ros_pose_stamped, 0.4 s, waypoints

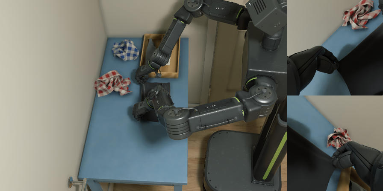R 595 -86 820, 0 0 -100, 99 12 0, 0, tips 14 39 102, 18 49 105, 3 45 103, -11 43 102, -23 45 92. L 562 115 820, 0 0 -100, -99 -11 0, 0, tips 13 -41 101, 17 -50 105, 4 -47 104, -11 -44 103, -23 -46 92. Base. Camera 271 971 2154, 18 -58 -79, -98 -20 -8
right_pose: {position: {x: 0.5951, y: -0.0863, z: 0.8205}, orientation: {x: 0.665, y: 0.747, z: -0.001, w: 0.001}}
right_gripper: {position: 0.0000}
right_thumb: {thumb_x: 0.0137, thumb_y: 0.0393, thumb_z: 0.1019}
right_index: {index_x: 0.0177, index_y: 0.0486, index_z: 0.1050}
right_middle: {middle_x: 0.0033, middle_y: 0.0454, middle_z: 0.1035}
right_ring: {ring_x: -0.0107, ring_y: 0.0430, ring_z: 0.1024}
right_little: {little_x: -0.0234, little_y: 0.0452, little_z: 0.0918}
left_pose: {position: {x: 0.5623, y: 0.1146, z: 0.8204}, orientation: {x: 0.746, y: -0.666, z: 0.002, w: 0.001}}
left_gripper: {position: 0.0000}
left_thumb: {thumb_x: 0.0133, thumb_y: -0.0405, thumb_z: 0.1013}
left_index: {index_x: 0.0175, index_y: -0.0497, index_z: 0.1051}
left_middle: {middle_x: 0.0039, middle_y: -0.0471, middle_z: 0.1038}
left_ring: {ring_x: -0.0108, ring_y: -0.0441, ring_z: 0.1025}
left_little: {little_x: -0.0228, little_y: -0.0462, little_z: 0.0921}
base: {forward: 0.0000, left: 0.0000, turn_left: 0.000}

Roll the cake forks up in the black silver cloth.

right_pose: {position: {x: 0.5755, y: -0.0903, z: 0.8605}, orientation: {x: 0.664, y: 0.747, z: -0.002, w: 0.000}}
right_thumb: {thumb_x: 0.0145, thumb_y: 0.0499, thumb_z: 0.0963}
right_index: {index_x: 0.0171, index_y: 0.0383, index_z: 0.1008}
right_middle: {middle_x: 0.0033, middle_y: 0.0424, middle_z: 0.1025}
right_ring: {ring_x: -0.0107, ring_y: 0.0438, ring_z: 0.1024}
right_little: {little_x: -0.0234, little_y: 0.0443, little_z: 0.0918}
left_pose: {position: {x: 0.5427, y: 0.1107, z: 0.8504}, orientation: {x: 0.746, y: -0.666, z: 0.002, w: 0.001}}
left_gripper: {position: 0.0005}
left_thumb: {thumb_x: 0.0145, thumb_y: -0.0510, thumb_z: 0.0962}
left_index: {index_x: 0.0172, index_y: -0.0391, index_z: 0.1012}
left_middle: {middle_x: 0.0036, middle_y: -0.0455, middle_z: 0.1031}
left_ring: {ring_x: -0.0108, ring_y: -0.0440, ring_z: 0.1025}
left_little: {little_x: -0.0226, little_y: -0.0471, little_z: 0.0921}
base: {forward: 0.0000, left: -0.0002, turn_left: 0.001}
